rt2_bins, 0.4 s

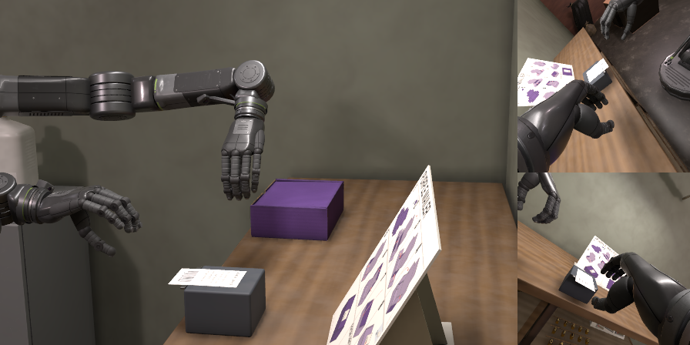R 450 46 989, 72 0 -70, 70 0 72, 52, tips 15 14 124, 21 81 126, 4 80 126, -12 81 122, -27 82 109. L 586 297 1012, 0 0 -100, 1 100 0, 34, tips 15 -22 124, 21 -71 125, 4 -71 125, -12 -72 122, -27 -74 109. Base. Camera 984 -1185 1398, -23 95 -22, 97 23 -2

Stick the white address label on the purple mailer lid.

0 140 129 113 128 100 128 139 128 132 128 128 124 128 128 123 128 128 124 128 128 124 128 128 128 128 128 128 128 165 128 128 128 128 128 128 128 128 128 128 128 128 128 128 128 128 128 128
